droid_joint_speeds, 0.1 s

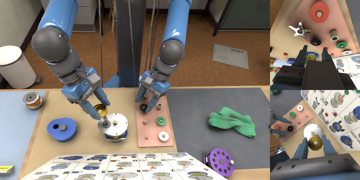R joints -14 12 82 23 -79 122, 536 -17 152, 16 43 -89, 94 -34 0, 44. L joints -7 -10 89 18 -57 138, 435 116 50, 35 -30 -89, 66 75 0, 48. Torso joints 845. Base. Camera 797 94 600, -61 -3 -79, -10 99 4

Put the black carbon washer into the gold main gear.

[-0.07, 0.14, -0.30, 0.02, 0.13, -0.09, 0.56, -0.01, 0.00, 0.00, 0.00, 0.00, 0.01, 0.49, 0.000, 0.000, 0.000, 0.00]
